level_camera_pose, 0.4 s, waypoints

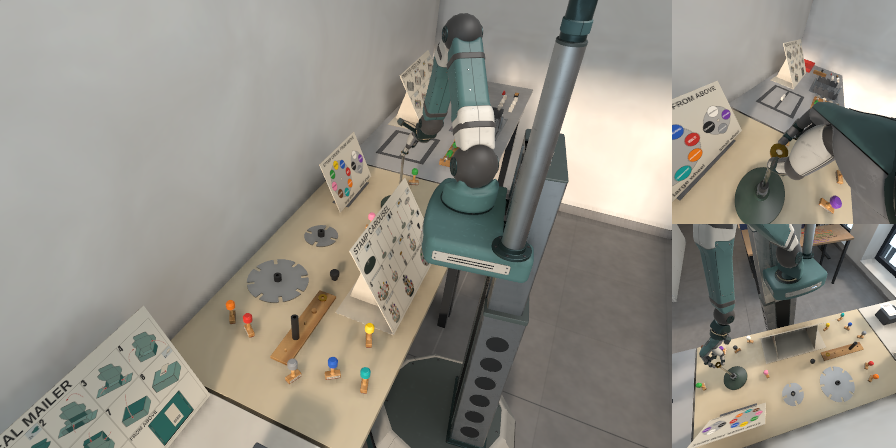R 260 890 1602, -41 90 16, 41 2 91, 12, tips 15 28 124, 15 66 125, 7 44 63. Base. Camera 1139, 0 61 79, 100 -1 0
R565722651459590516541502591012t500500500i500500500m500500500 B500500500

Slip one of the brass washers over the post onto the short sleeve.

R564748651459590516540503591000t500506499i501494499
